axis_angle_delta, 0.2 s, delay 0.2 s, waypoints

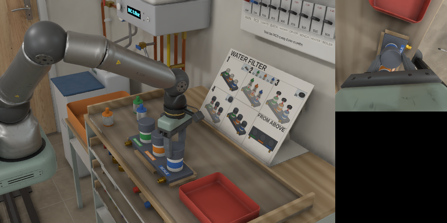R 446 -311 104, 0 0 -100, -93 -37 0, 57. Camera -64 -1145 752, 44 76 -47, 86 -50 0

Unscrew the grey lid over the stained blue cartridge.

position: 0.0 0.0 -0.1; rotation: 0.04 0.18 -0.98 0.1; gripper: 6.8
